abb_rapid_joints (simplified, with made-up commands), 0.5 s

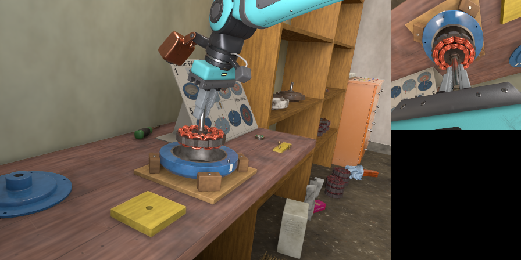R joints 29 -11 112 6 62 -21, 550 -242 154, 30 -5 -95, 17 99 0, 13. Camera 182 353 297, 52 -81 -26, -83 -55 7
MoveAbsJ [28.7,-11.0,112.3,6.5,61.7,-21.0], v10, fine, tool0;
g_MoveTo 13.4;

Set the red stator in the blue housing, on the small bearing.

MoveAbsJ [28.6,-10.3,115.9,6.8,57.4,-21.5], v80, fine, tool0;
g_MoveTo 0.0;
